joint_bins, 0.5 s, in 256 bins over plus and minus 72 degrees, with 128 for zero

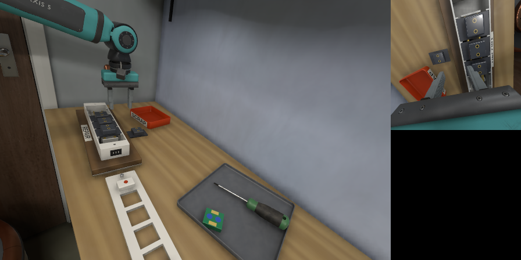R joints -22 1 103 0 76 -80, 620 223 124, 1 0 -100, -98 -20 -1, 53. Camera 584 -435 389, 43 78 -45, 90 -39 19

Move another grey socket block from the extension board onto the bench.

124 122 137 128 125 132 123
